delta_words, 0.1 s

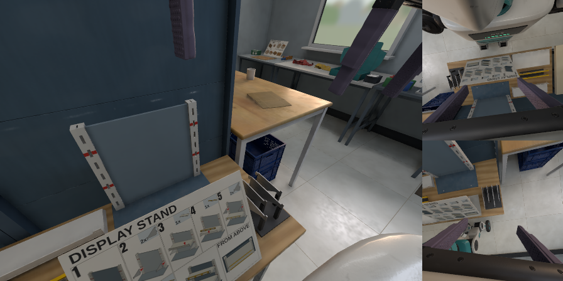R 289 102 308, -14 99 6, 96 12 24, 128. L -84 15 133, 0 100 0, -86 0 -51, 128. Base. Head -31 36. Camera 613, 0 58 81, 100 0 0

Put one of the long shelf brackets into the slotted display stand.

R right 22 down 37 away 9 tipnear 1 cw 2 tipleft 2 L right 0 tipaway 0 B500500500
